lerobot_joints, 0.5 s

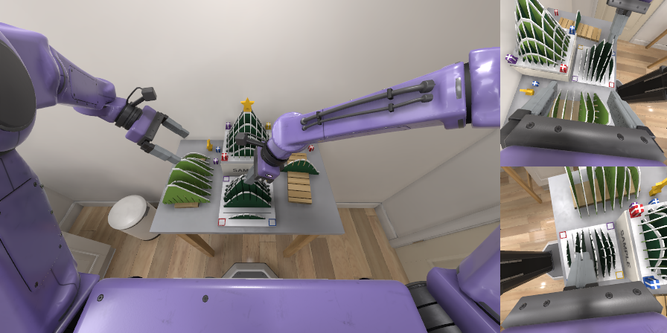R joints 153 13 36 122 4 -35 130, 387 4 1066, 0 44 -90, 100 0 0, 2. L joints 156 -12 -24 109 88 -98 74, 461 213 1133, 0 -65 -76, -100 0 0, 94. Torso joints 796. Base. Head 0 54. Camera 123 0 1502, 58 0 -81, 1 -100 0
{"right_j1.pos": 153.5, "right_j2.pos": 13.5, "right_j3.pos": 36.4, "right_j4.pos": 122.1, "right_j5.pos": 4.2, "right_j6.pos": -34.8, "right_j7.pos": 129.8, "right_grip.pos": 2, "left_j1.pos": 155.6, "left_j2.pos": -12.0, "left_j3.pos": -24.4, "left_j4.pos": 109.0, "left_j5.pos": 87.7, "left_j6.pos": -98.2, "left_j7.pos": 73.8, "left_grip.pos": 100, "t1.pos": 796.0, "forward.pos": 0.0, "left.pos": 0.0, "turn_left.pos": 0.0, "pan.pos": 0.3, "tilt.pos": 54.5}

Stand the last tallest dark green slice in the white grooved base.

{"right_j1.pos": 153.0, "right_j2.pos": 12.9, "right_j3.pos": 36.4, "right_j4.pos": 122.0, "right_j5.pos": 3.8, "right_j6.pos": -33.7, "right_j7.pos": 129.4, "right_grip.pos": 0, "left_j1.pos": 155.6, "left_j2.pos": -12.0, "left_j3.pos": -24.5, "left_j4.pos": 108.9, "left_j5.pos": 87.7, "left_j6.pos": -98.2, "left_j7.pos": 73.8, "left_grip.pos": 100, "t1.pos": 795.9, "forward.pos": 0.1, "left.pos": 0.0, "turn_left.pos": 0.0, "pan.pos": 0.5, "tilt.pos": 54.4}
